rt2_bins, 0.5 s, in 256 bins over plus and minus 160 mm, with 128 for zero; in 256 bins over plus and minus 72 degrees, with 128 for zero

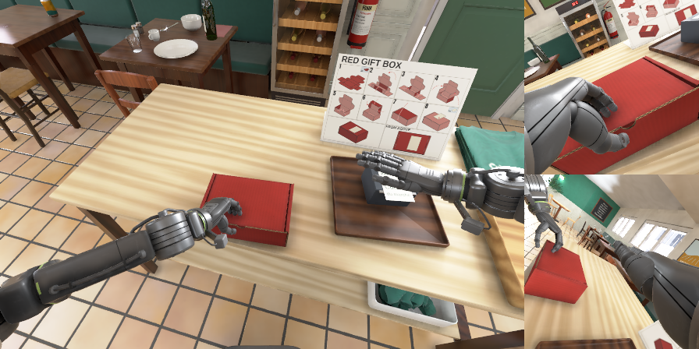R 443 -259 979, 19 49 -85, 52 68 51, 25, tips 47 87 62, 23 121 81, 4 129 86, -15 121 82, -34 103 72. L 426 66 874, 8 -38 -92, -97 17 -16, 34, tips 13 -16 104, 17 -63 105, 3 -63 105, -10 -65 101, -23 -66 92. Base. Head 0 50. Camera 128 -2 1417, 64 0 -77, 0 -100 0

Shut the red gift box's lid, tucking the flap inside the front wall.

0 129 128 128 128 128 128 177 128 128 128 128 128 128 128 128 128 128 128 128 128 128 128 127 135 161 128 128 126 147 128 128 128 128 128 128 128 128 128 128 130 129 128 128 128 128 128 128 128 128
